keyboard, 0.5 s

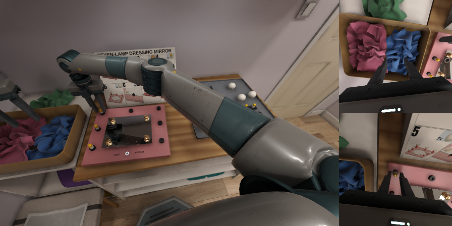R -359 504 458, 0 100 0, 99 0 13, 29. L -568 413 314, 0 100 0, 90 0 43, 60. Base. Head -19 49. Camera 568, 0 76 65, 100 0 0

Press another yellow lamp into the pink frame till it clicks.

R> d88 r33 w6
